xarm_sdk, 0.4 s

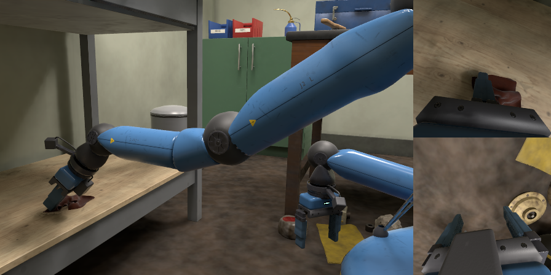R 432 89 157, 0 0 -100, 0 -100 0, 94. L 636 728 266, 36 57 -74, 85 -53 0, 0. Camera -259 666 590, 92 -35 -19, -36 -93 1
right.set_servo_cartesian([431.9, 89.2, 156.9, -180.0, 0.0, 0.0])
right.set_gripper_position(850)
left.set_servo_cartesian([636.0, 728.3, 265.5, 179.9, -42.1, 57.7])
left.set_gripper_position(0)

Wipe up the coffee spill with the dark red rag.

right.set_servo_cartesian([431.9, 89.2, 156.6, -180.0, 0.0, 0.0])
left.set_servo_cartesian([648.9, 717.0, 263.0, 179.5, -42.9, 56.8])
